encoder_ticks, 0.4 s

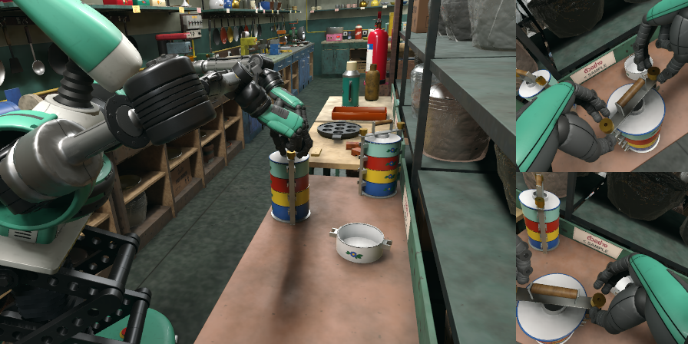R joints 139 23 -102 103 72 -77 113, 606 28 209, 12 28 -95, 92 -40 0, 26, tips 14 26 124, 24 67 125, 7 68 126, -10 41 63, -22 40 56. L joints -41 124 72 94 119 -55 5, 621 158 208, -17 -25 -95, -84 55 1, 26, tips 16 -26 124, 24 -68 125, 6 -68 125, -10 -40 62, -21 -39 57. Torso joints 66. Base. Camera 433 -803 507, 10 92 -38, 99 -13 -6
3629,2314,888,3225,2867,1172,3334,26,14,26,124,24,67,125,7,68,126,-10,41,63,-22,40,56,1580,3462,2862,3120,3402,1427,2103,26,16,-26,124,24,-68,125,6,-68,125,-10,-40,62,-21,-39,57,66,0,0,2048

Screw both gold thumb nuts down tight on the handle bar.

3550,2437,943,3191,3024,1425,2734,26,14,27,124,24,67,125,7,67,126,-10,41,66,-21,39,59,1787,3473,2663,3312,3056,1485,2815,27,15,-26,124,23,-67,125,6,-67,125,-10,-40,66,-21,-39,59,66,0,0,2048
